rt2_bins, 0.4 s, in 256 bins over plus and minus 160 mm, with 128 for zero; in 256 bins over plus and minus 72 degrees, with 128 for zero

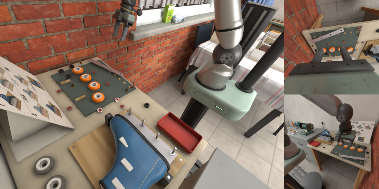R 273 -486 218, 32 -1 -95, 5 100 1, 56. Base. Camera 761 102 526, -59 -43 -69, -69 71 14

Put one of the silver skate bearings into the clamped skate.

0 138 99 65 127 110 125 176 128 128 128
